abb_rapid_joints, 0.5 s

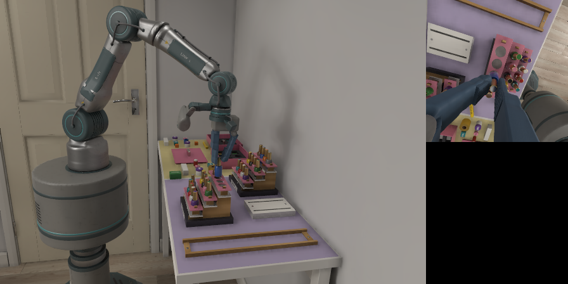R joints 54 25 98 -2 59 -121, 341 -438 960, -4 1 -100, -93 37 4, 13. Torso joints 100. Base. Camera -228 -1253 1305, 54 80 -28, 83 -55 3
MoveAbsJ [54.1,24.6,98.1,-1.5,59.0,-121.3], vmax, fine, tool0;
g_MoveTo 12.6;
Set_torso [100.5];
Set_base [0.0,0.0,0.0];

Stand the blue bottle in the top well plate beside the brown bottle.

MoveAbsJ [54.1,26.4,99.9,-1.6,55.4,-121.2], vmax, fine, tool0;
g_MoveTo 0.2;
Set_base [0.0,0.3,0.0];
